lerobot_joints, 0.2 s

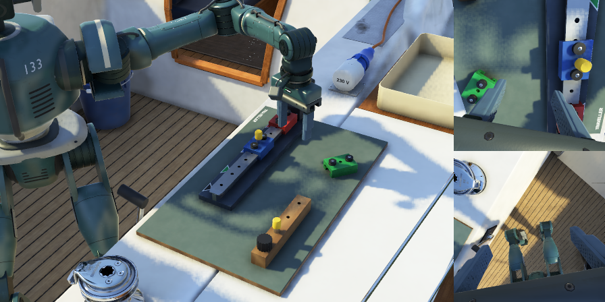R joints 147 10 -124 66 -33 99 -137, 449 -72 344, 0 0 -100, 0 -100 0, 110. L joints 69 106 -60 95 97 -99 -74, 280 596 110, 1 0 -100, -91 -42 -1, 64. Torso joints 250. Base. Camera 1438 111 956, -78 22 -59, 29 96 -3
{"right_j1.pos": 146.8, "right_j2.pos": 9.9, "right_j3.pos": -123.9, "right_j4.pos": 66.2, "right_j5.pos": -32.8, "right_j6.pos": 99.3, "right_j7.pos": -136.6, "right_grip.pos": 100, "left_j1.pos": 69.3, "left_j2.pos": 105.9, "left_j3.pos": -60.3, "left_j4.pos": 95.3, "left_j5.pos": 96.5, "left_j6.pos": -98.8, "left_j7.pos": -73.9, "left_grip.pos": 58, "t1.pos": 249.8, "forward.pos": 0.0, "left.pos": 0.0, "turn_left.pos": 0.0}

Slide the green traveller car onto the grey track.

{"right_j1.pos": 146.8, "right_j2.pos": 9.9, "right_j3.pos": -123.9, "right_j4.pos": 66.2, "right_j5.pos": -32.8, "right_j6.pos": 99.3, "right_j7.pos": -136.6, "right_grip.pos": 100, "left_j1.pos": 68.0, "left_j2.pos": 98.4, "left_j3.pos": -57.0, "left_j4.pos": 81.3, "left_j5.pos": 91.2, "left_j6.pos": -101.3, "left_j7.pos": -91.3, "left_grip.pos": 58, "t1.pos": 249.8, "forward.pos": 0.0, "left.pos": 0.0, "turn_left.pos": 0.0}
